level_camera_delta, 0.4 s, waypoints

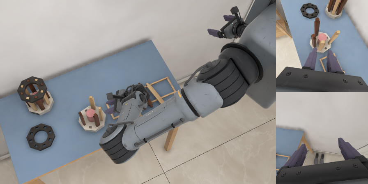R 396 1206 950, -44 62 65, 75 -15 65, 94. L -102 1319 579, -61 79 8, 10 -2 99, 32. Base. Camera 1493, 2 90 45, 100 -2 0

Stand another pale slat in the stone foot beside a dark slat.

R500500500 L539489501540470494500 B500500500
